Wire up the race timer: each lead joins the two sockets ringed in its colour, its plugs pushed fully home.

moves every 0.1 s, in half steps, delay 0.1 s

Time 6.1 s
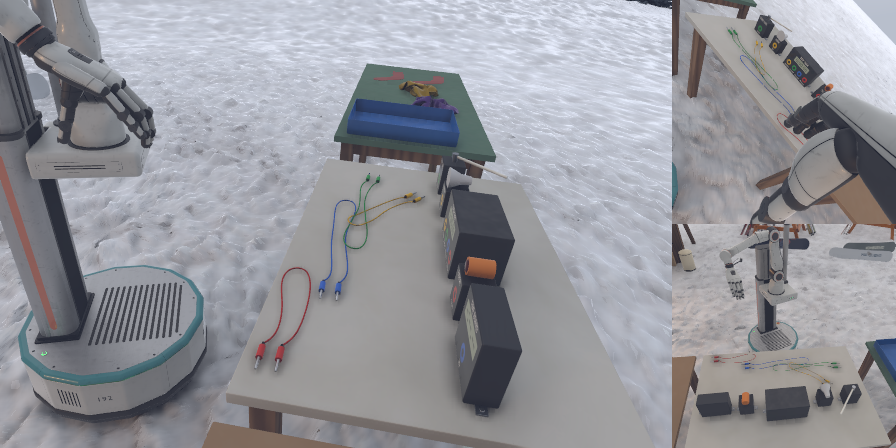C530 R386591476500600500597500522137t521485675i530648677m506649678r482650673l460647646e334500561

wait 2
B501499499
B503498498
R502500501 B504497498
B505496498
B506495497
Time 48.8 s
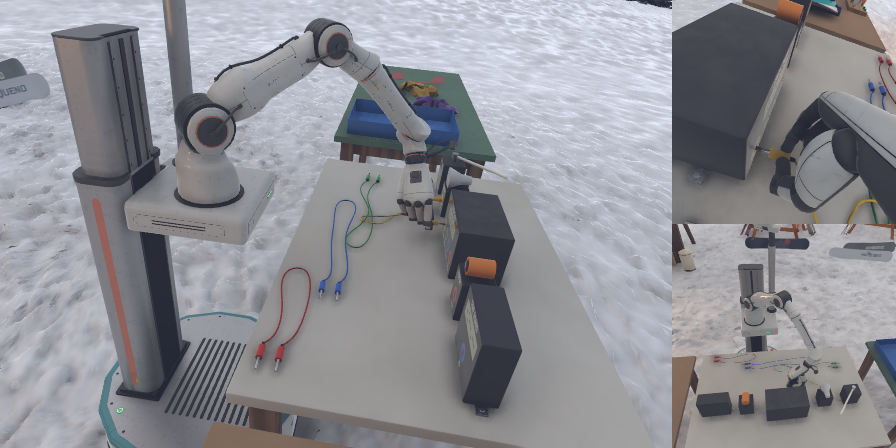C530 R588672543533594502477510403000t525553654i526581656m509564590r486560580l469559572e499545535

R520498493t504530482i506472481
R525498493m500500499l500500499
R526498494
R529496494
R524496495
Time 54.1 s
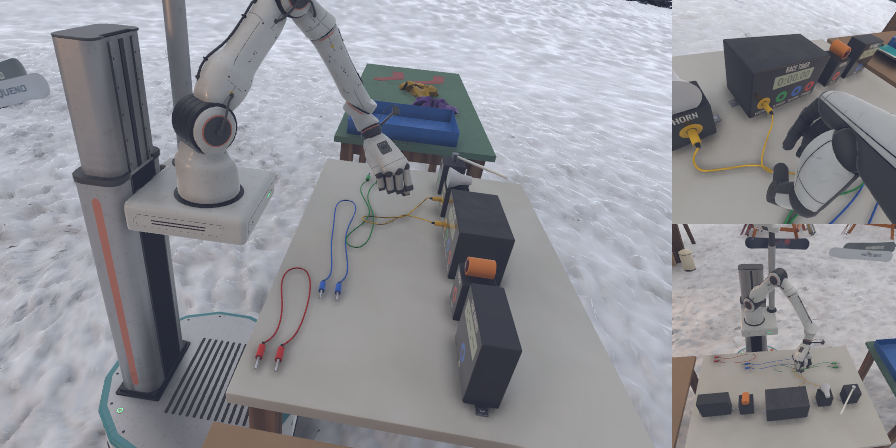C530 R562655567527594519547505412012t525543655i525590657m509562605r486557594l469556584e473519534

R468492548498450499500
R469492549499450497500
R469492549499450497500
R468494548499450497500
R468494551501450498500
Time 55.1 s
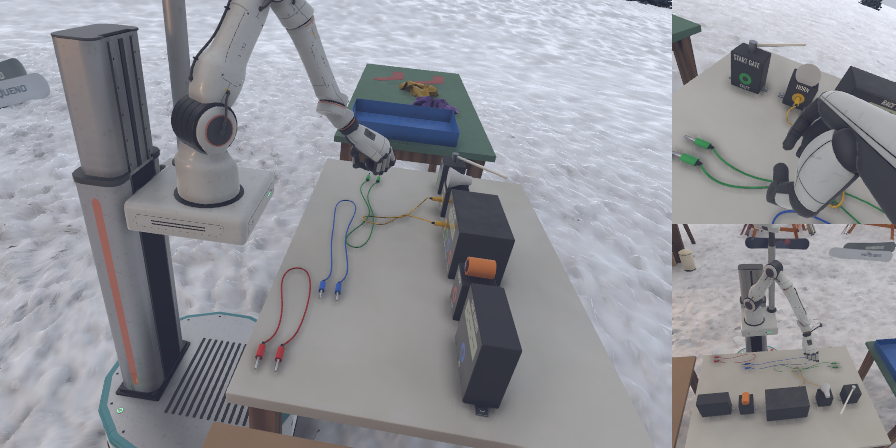C530 R543652596507595531598500480012t525543655i525590657m509562605r486557594l469556584e462512531

hold
R501498498
hold
hold
hold
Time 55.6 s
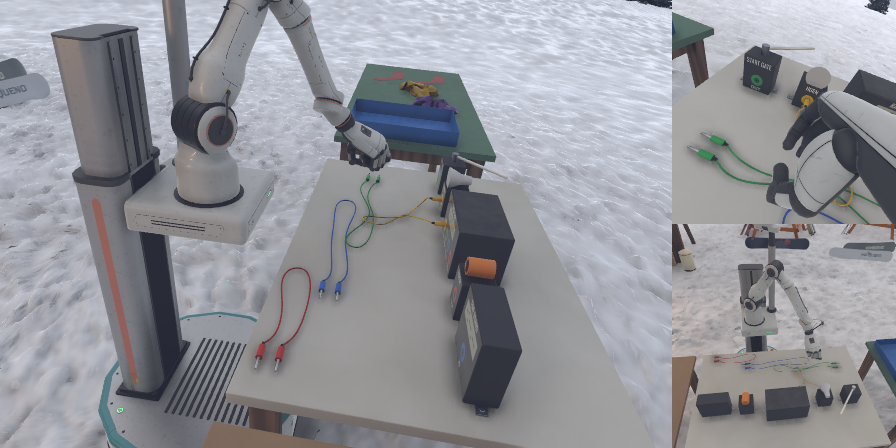C530 R541652600506595532598499483012t525543655i525590657m509562605r486557594l469556584e461512532

hold
R502500497
hold
hold
hold
R501508519
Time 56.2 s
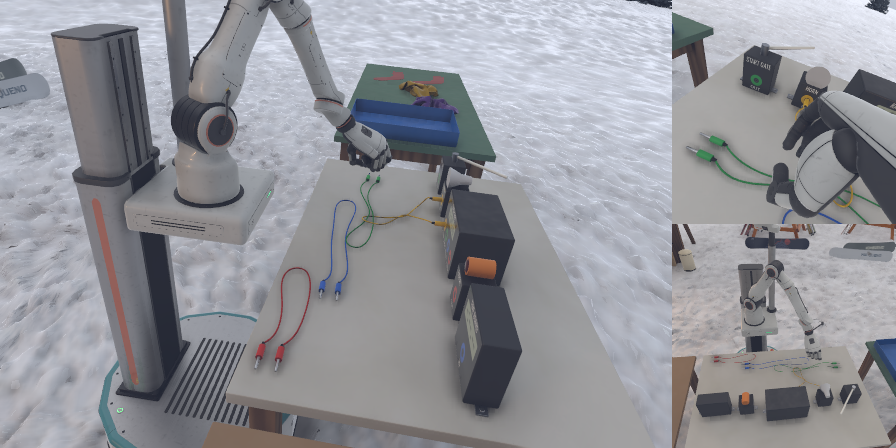C530 R541652600506595532598499483012t525543655i525590657m509562605r486557594l469556584e461512532

R506522542
R509538565500502500500
R512546576
R511550573502504501500
R510552566
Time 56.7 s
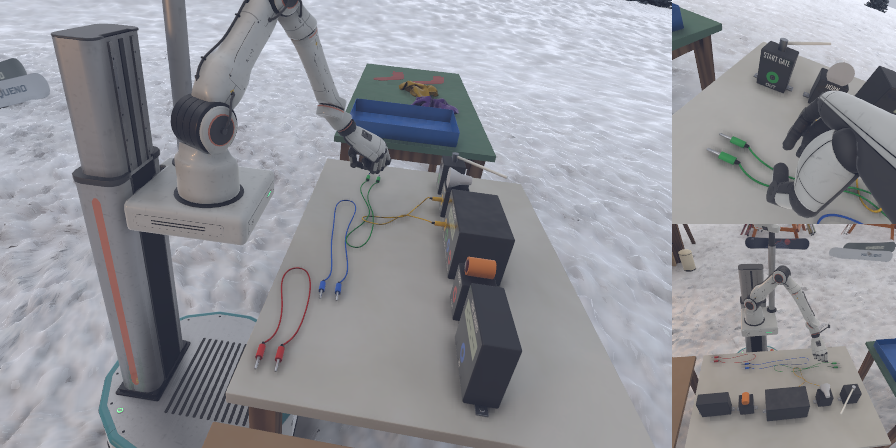C530 R543661615506595531598500482012t525543655i525590657m509562605r486557594l469556584e466520543

R508546551
R505538535
R503518515503502499500
R501504503
hold
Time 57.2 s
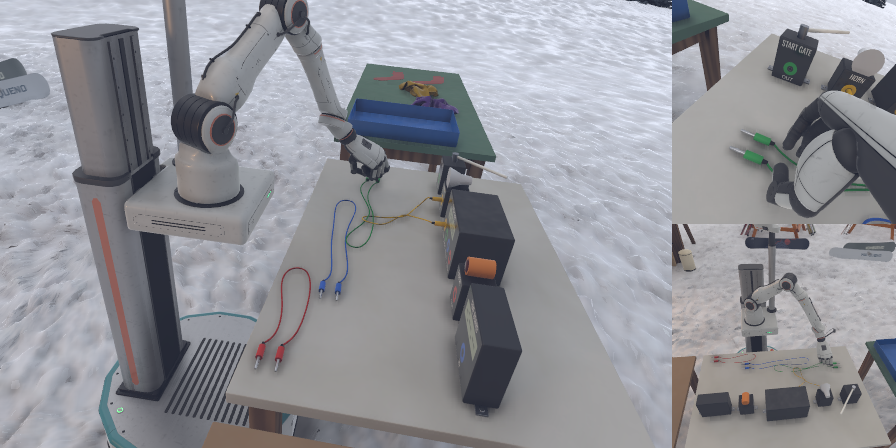C530 R545672625506595532598501480012t525543655i525590657m509562605r486557594l469556584e471531553

hold
R504504514t499503500i500496499
R506512529t500501500i500498499
R509518540498500499500t500503499i500496498m500500498r500500498l501500499
R509518540499498497500t500503500i500498500m499500501r500501500l501500500
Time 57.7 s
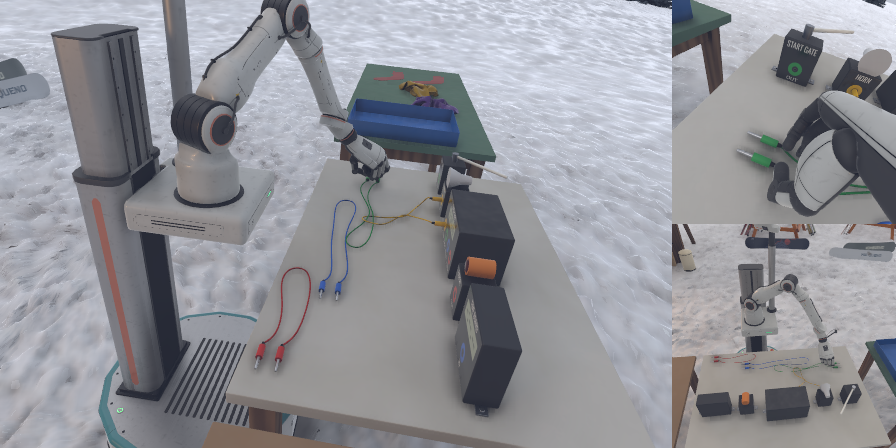C530 R546674630506595532598501480009t524544654i525588656m509562605r486557594l470556584e472534555

R504520525t500501500i500498500m499500500r500500499
R498524508i500499501m500500502r500500501l500500501
R493516500i500499500m500501501
R488506500t501503499i501496499m500501498r500500498l500500498
R487504499t500501500i500499500m500501500r499500500l501500500
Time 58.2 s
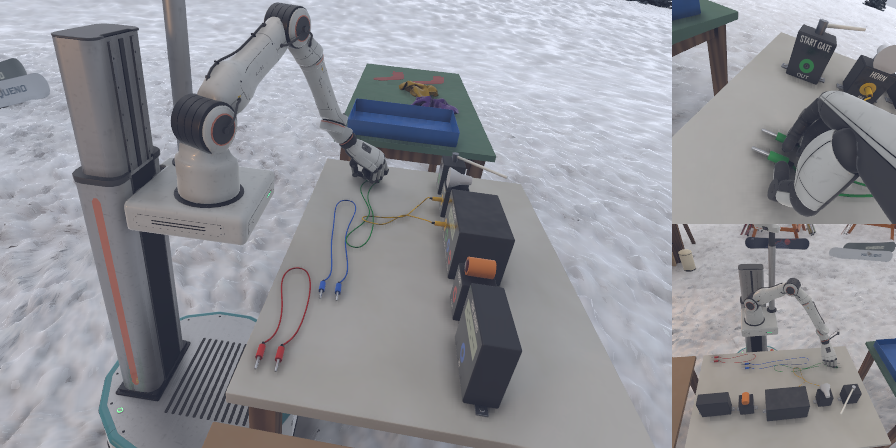C530 R546679635507595532598500481007t524546654i525586656m509562605r486557594l470556585e473540560

R484504500t500503499i500497499m500500499r500500499l500500499
R483506502t499500501i499501501m500500502r500500501l500500501
R483508502t500500501l500500501
R487508499
R489512498i499501501
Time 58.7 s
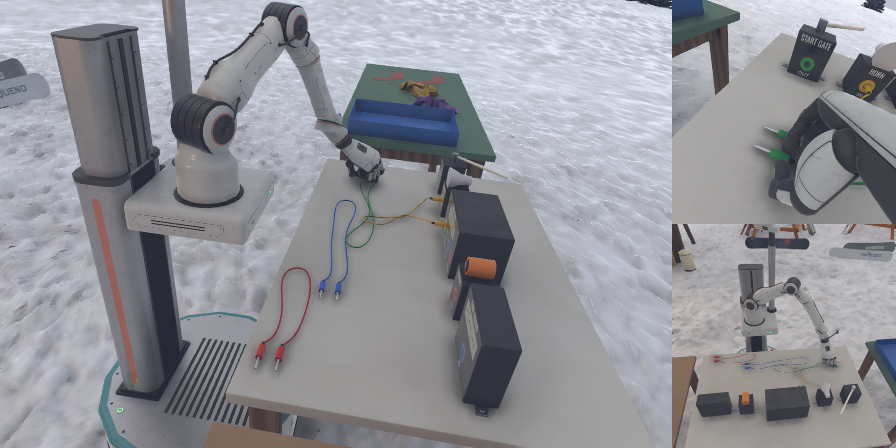C530 R543679636508594532598499480005t524548655i525585656m509562605r486557593l470556584e471540561

R495514497i500501501
R500516496
Ri499502501
Ri499504502
Ri500501500
